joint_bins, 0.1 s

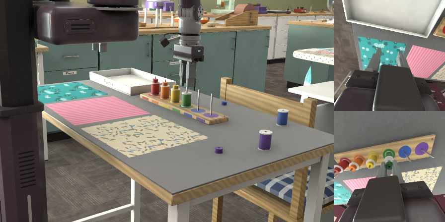R joints -21 34 46 83 0 17 21, 400 -59 96, -1 0 -100, -1 -100 0, 19. L joints 35 22 37 109 0 12 -35, 312 363 160, 0 0 -100, -1 -100 0, 46. Torso joints 819. Base. Camera -456 -1074 378, 58 76 -28, 80 -60 3

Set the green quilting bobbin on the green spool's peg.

128 130 128 127 128 127 128 46 128 128 128 128 128 128 128 126 128 128 128 128
